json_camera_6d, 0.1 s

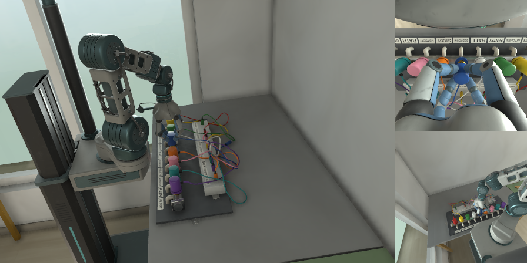R -108 17 1261, 10 85 52, 63 -46 63, 27, tips 0 -21 156, 22 0 157, 0 26 157, -24 0 157. Base. Camera 782, -10 -85 -52
{"arm": {"position": [-0.108, 0.017, 1.261], "rotation": [-0.773, -0.260, 0.578, 0.626, -0.461, 0.630], "gripper": 0.027, "thumb": [0.000, -0.021, 0.156], "index": [0.022, 0.000, 0.157], "middle": [0.000, 0.026, 0.157], "ring": [-0.024, 0.000, 0.157]}, "base": [0.000, 0.000, 0.000]}

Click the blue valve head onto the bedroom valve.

{"arm": {"position": [-0.108, 0.028, 1.268], "rotation": [-0.774, -0.261, 0.578, 0.626, -0.461, 0.630], "gripper": 0.012, "thumb": [0.000, 0.009, 0.137], "index": [-0.023, 0.001, 0.121], "middle": [-0.001, -0.022, 0.119], "ring": [0.022, 0.001, 0.120]}, "base": [0.000, 0.000, 0.000]}
